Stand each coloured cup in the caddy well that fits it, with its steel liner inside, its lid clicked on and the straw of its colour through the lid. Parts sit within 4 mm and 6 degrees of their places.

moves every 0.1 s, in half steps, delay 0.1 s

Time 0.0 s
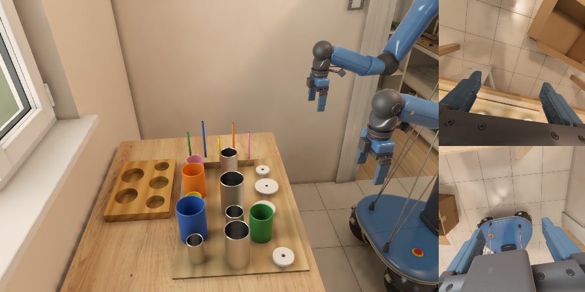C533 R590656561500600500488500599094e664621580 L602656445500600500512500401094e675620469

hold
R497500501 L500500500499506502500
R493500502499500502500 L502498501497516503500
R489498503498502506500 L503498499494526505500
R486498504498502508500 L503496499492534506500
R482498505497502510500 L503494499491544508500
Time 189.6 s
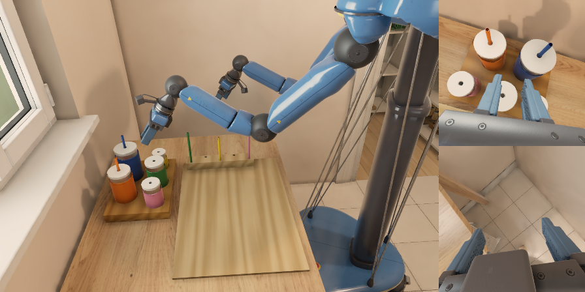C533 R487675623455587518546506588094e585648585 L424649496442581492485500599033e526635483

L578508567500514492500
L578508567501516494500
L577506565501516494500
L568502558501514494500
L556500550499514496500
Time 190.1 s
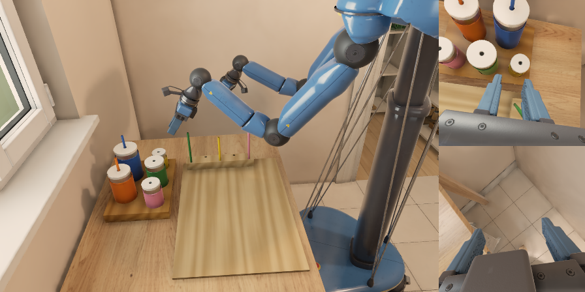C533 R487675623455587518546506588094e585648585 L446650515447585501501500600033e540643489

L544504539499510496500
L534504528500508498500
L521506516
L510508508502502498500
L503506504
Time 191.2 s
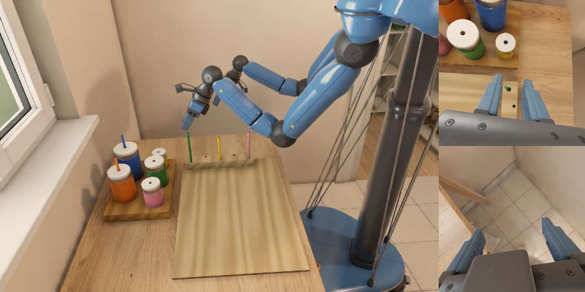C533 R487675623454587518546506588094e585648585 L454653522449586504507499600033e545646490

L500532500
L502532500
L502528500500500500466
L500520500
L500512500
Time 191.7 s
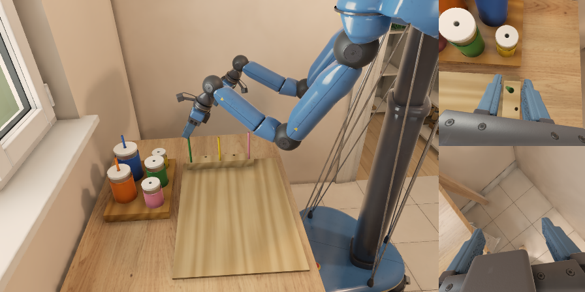C533 R487675623455587518546506588094e585648585 L454662522449586503507500600033e548648488

hold
hold
hold
hold
hold
L500486500
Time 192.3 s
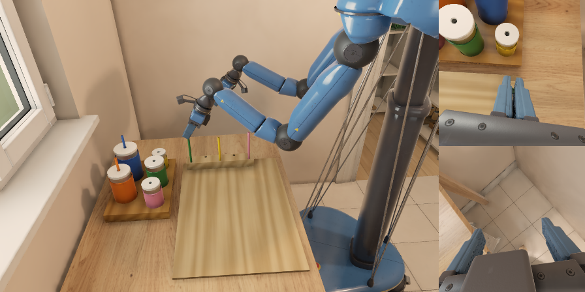C533 R487675623455587518546506588094e585648585 L454664522449586503507500600007e549648488

L500472500
L500456500
L498444498
L487432486500498500500
L473424475500494500500
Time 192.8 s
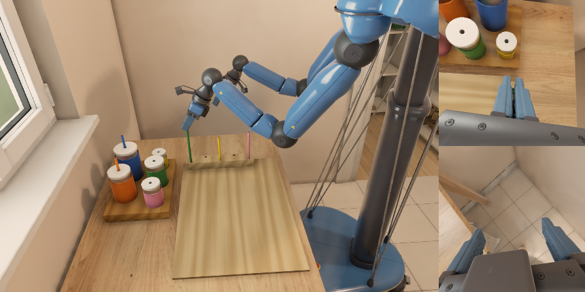C533 R487675623454587518546506588094e585648585 L453651521449586503507500600007e543645490

L460426463500490500500
L453434454500488500500
L450436450500488500500
L450436450500486500500
L447446445500486500500
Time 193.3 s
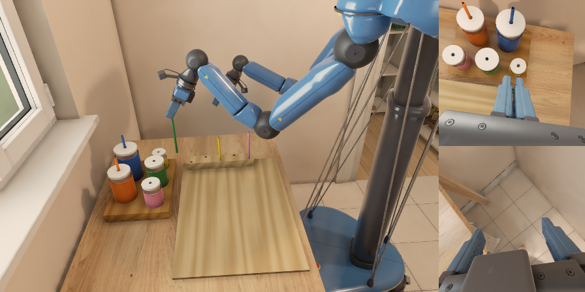C533 R487675623454587518546506588094e585648585 L440632509449586498496500600007e527634490

L442458442500486500500
L446474443500488500500
L454486450500490502500
L464498462500492502500
L474504472500494500500
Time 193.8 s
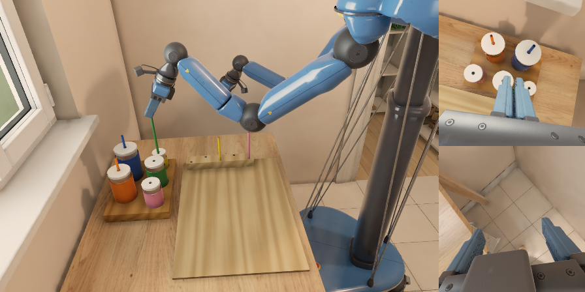C533 R487675623455587518546506588094e585648585 L427625495449586493485500599007e518626486

L485508485
L495508493
L500508498
hold
hold
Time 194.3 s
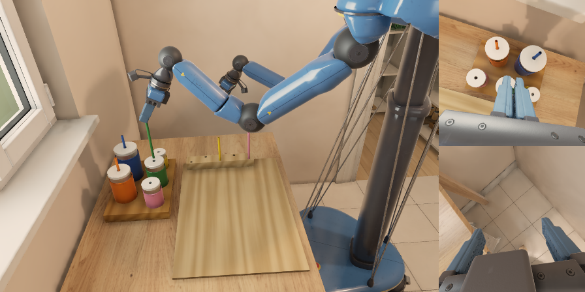C533 R487675623455587518546506588094e585648585 L425628492450586492484500599007e517625484

hold
L502506500
L502512500
L500516500
L500516500
L502514500
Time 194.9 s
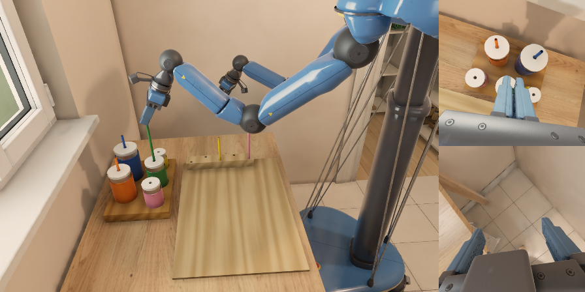C533 R487675623455587518546506588094e585648585 L425631492450586492484500599007e518626484

L502512500
hold
hold
hold
L500514500
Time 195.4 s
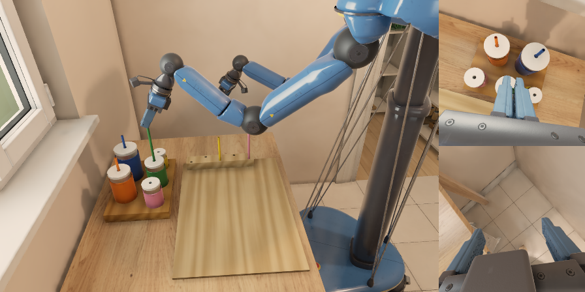C533 R487675623455587518546506588094e585648585 L425633492450586492484500599007e519628484

L500532500
L500550500
L500562500
L500568502
L500570502
